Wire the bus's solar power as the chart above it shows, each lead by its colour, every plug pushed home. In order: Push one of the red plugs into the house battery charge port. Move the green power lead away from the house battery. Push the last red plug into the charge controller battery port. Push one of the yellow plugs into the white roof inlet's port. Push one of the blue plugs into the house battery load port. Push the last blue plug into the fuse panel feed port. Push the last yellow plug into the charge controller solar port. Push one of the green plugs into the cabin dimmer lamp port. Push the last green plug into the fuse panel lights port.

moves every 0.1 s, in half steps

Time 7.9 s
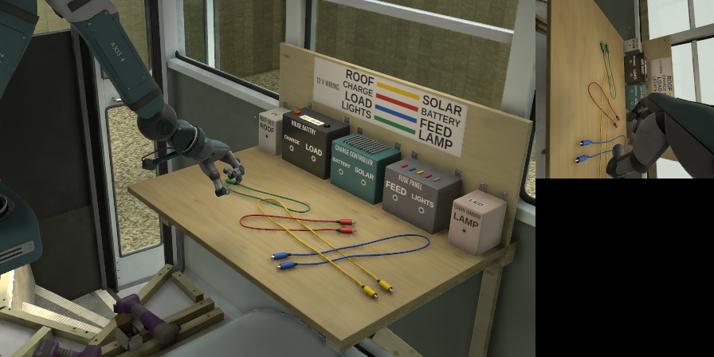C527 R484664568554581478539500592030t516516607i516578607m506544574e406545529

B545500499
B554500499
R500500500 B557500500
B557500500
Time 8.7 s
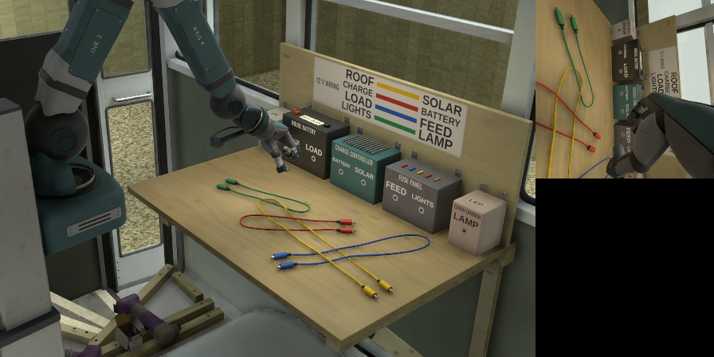C527 R515665597554581477539500592030t516516607i516578607m506544574e437545558

B507500496
B506500484
B512500469
R504502501 B515500464
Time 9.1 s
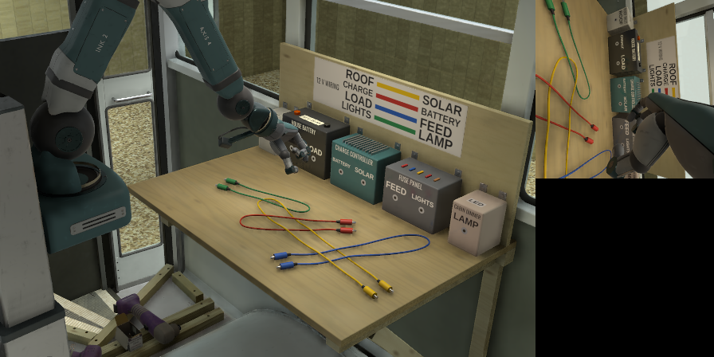C527 R519664593553581475543500590030t516516607i516578607m506544574e441545559

B511500474
hold
R493496497
hold
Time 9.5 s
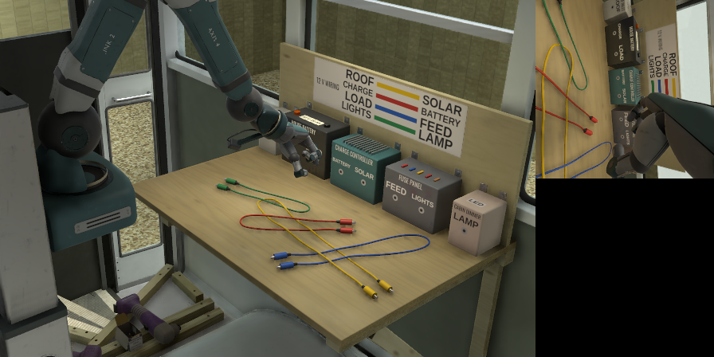C527 R524664589552581472547500588030t516516607i516578607m506544574e444545558

hold
hold
hold
R512514510
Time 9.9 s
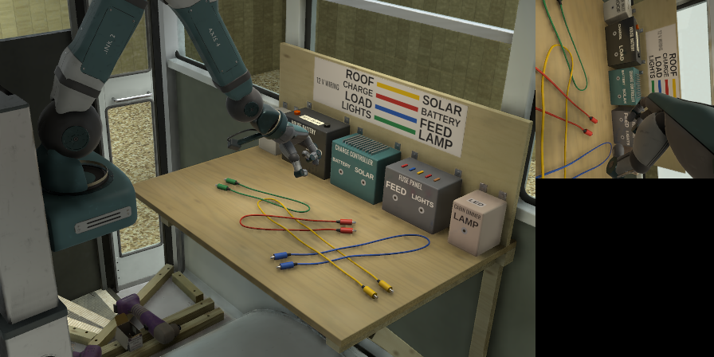C527 R525665590552581472547500588030t516516607i516578607m506544574e444545558

R528532521500498500500
R542544531
R552550537500498500500
R552560539500498500500
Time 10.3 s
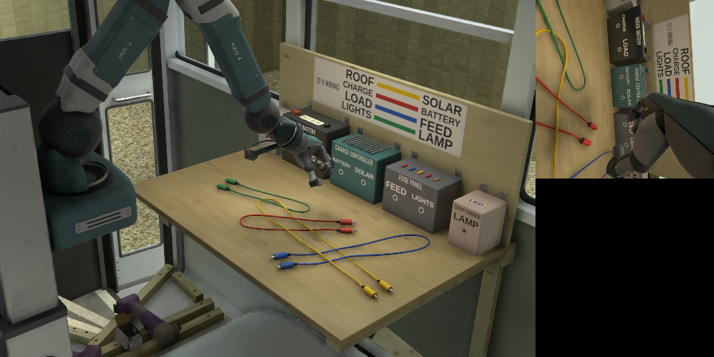C527 R533673596552581473546500589030t516516607i516578607m506544574e455553564

R549572536500498498500
R539576525
R527576515
R516560507
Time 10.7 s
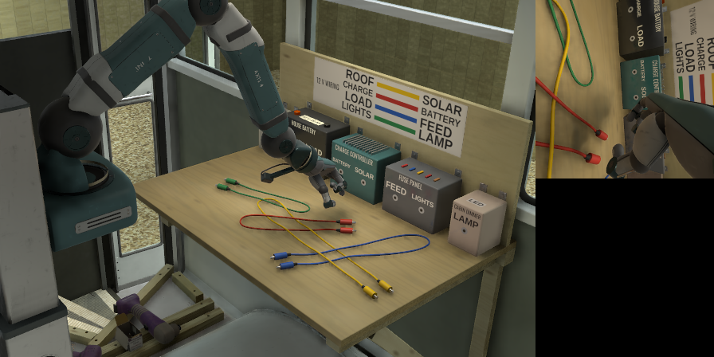C527 R542690601552581473545500589030t516516607i516578607m506544574e468567570

R507542503
R502520502
hold
hold
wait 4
